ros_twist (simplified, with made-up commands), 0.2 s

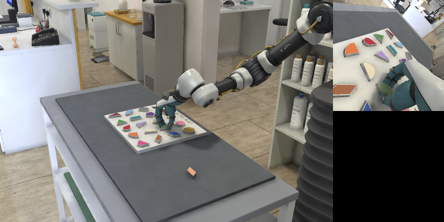R 363 -569 838, 0 0 -100, 5 -100 0, 17, tips 15 30 124, 23 63 125, 6 63 125, -10 42 56, -22 41 51. Base. Camera 1160 301 1426, -62 -67 -41, -74 68 0

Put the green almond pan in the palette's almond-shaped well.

twist: {linear: {x: 0.002, y: 0.002, z: 0.011}, angular: {x: 0.00, y: 0.00, z: 0.00}}
gripper: {position: 0.017}
thumb: {thumb_x: 0.000, thumb_y: -0.050, thumb_z: 0.010}
index: {index_x: 0.005, index_y: 0.031, index_z: 0.006}
middle: {middle_x: 0.000, middle_y: 0.031, middle_z: 0.006}
ring: {ring_x: 0.000, ring_y: -0.009, ring_z: 0.000}
little: {little_x: 0.000, little_y: 0.000, little_z: 0.000}
cmd_vel: {linear: {x: 0.000, y: 0.000}, angular: {z: 0.00}}
